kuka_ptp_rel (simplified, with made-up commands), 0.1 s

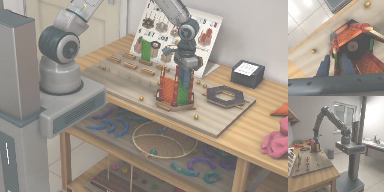R joints 6 43 -42 110 42 43 -43, 438 -300 138, 0 0 -100, 50 86 0, 28. Torso joints 586. Base. Camera -1045 -1118 1027, 72 49 -50, 58 -81 5

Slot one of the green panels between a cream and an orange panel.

; hold
